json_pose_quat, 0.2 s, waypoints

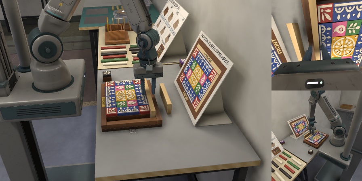R 439 -34 65, 0 0 -100, -100 -1 0, 30. Base. Camera 308 -972 640, 7 85 -52, 99 -10 -3
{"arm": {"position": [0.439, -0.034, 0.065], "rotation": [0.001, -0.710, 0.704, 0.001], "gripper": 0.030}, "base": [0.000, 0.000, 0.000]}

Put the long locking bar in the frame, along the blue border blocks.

{"arm": {"gripper": 0.032}}
